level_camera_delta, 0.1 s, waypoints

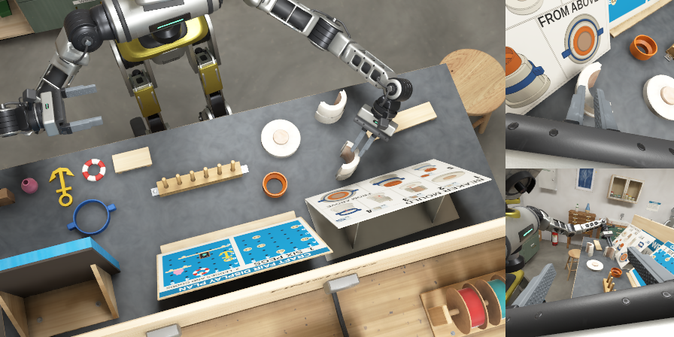R -338 1320 593, 96 7 27, 27 -38 -88, 110. L 361 1556 570, -40 71 -58, -82 0 57, 15. Base. Camera 1662, 4 95 31, 100 -4 0

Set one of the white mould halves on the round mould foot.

R503500498500500500500 L502490492502499499536 B500500500
